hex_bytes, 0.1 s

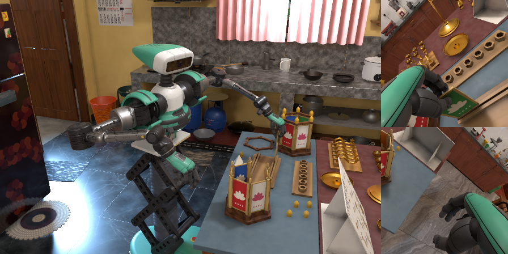R -30 700 1069, 0 100 0, 95 0 -30, 34, tips 15 22 124, 24 71 125, 6 71 125, -10 40 66, -21 39 60. L 484 845 1770, 3 100 -2, -91 4 40, 0, tips 16 -43 123, 22 -58 124, 4 -57 123, -10 -40 66, -22 -39 59. Base. Camera 1031, -1 40 92, 100 2 0

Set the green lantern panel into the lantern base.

800800800800800800A388008008008008008008008008008008008008008008008017F97857FF804856FFF800800800800800800800800800800800800800800800800800800
